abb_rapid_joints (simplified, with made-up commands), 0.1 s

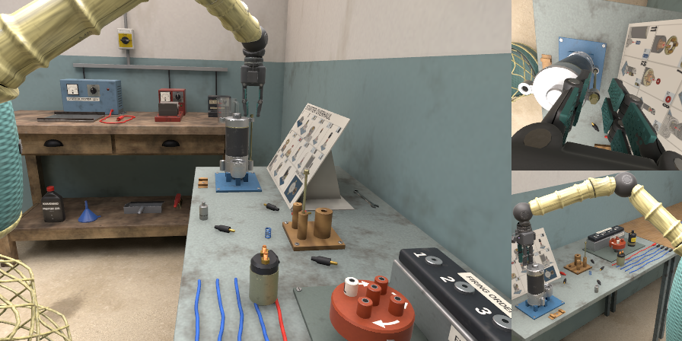R joints 128 12 44 73 -42 -74 -18, 875 -45 249, -1 0 -100, 83 -56 0, 28. Torso joints 565. Base. Camera 242 -1064 392, 52 81 -29, 85 -53 3
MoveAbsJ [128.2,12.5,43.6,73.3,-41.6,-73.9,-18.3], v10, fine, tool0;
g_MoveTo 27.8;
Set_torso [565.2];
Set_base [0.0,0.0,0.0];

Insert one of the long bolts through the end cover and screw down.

MoveAbsJ [126.5,14.8,48.2,74.3,-45.9,-75.4,-39.6], v200, fine, tool0;
g_MoveTo 20.9;
Set_torso [564.4];
